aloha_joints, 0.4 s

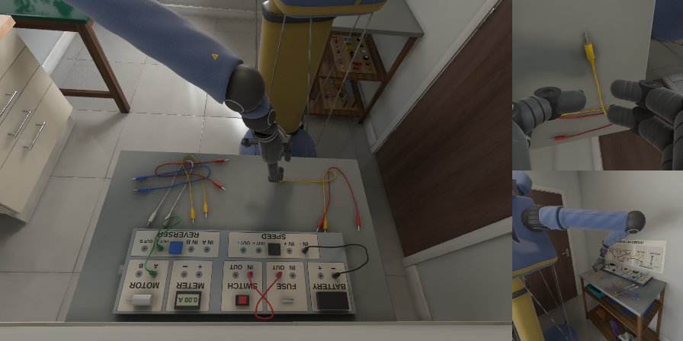R joints 77 64 -105 121 -52 -5 -14, 565 -258 110, 0 38 -93, -90 40 16, 22, tips 0 -23 159, 15 22 161, -15 21 160. Torso joints 863. Base. Camera 961 -482 793, -49 17 -86, 21 97 8
[1.350, 1.109, -1.835, 2.105, -0.901, -0.088, -0.236, 0.15, 0.000, -0.023, 0.159, 0.015, 0.022, 0.161, -0.015, 0.021, 0.160, 0.863, 0.000, 0.000, 0.000]

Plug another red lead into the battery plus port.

[1.420, 1.009, -1.798, 2.137, -1.002, -0.154, 0.186, 0.14, 0.000, -0.022, 0.159, 0.015, 0.021, 0.161, -0.015, 0.020, 0.160, 0.863, 0.000, 0.000, 0.000]
